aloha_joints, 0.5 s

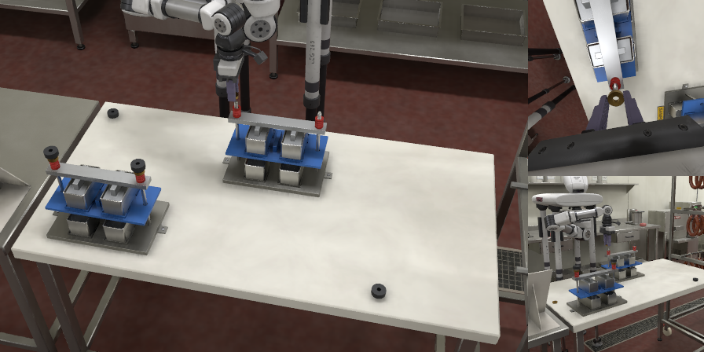R joints 68 107 -64 128 -60 99 -27, 568 8 1056, 0 0 -100, 100 6 0, 27. Torso joints 607. Base. Camera 1965 420 2140, -70 -17 -69, -22 98 -1
[1.184, 1.868, -1.118, 2.228, -1.052, 1.722, -0.474, 0.24, 0.607, 0.000, 0.000, 0.000]

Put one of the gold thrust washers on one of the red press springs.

[1.171, 1.859, -1.151, 2.256, -1.083, 1.693, -0.451, 0.14, 0.607, 0.000, 0.000, 0.000]
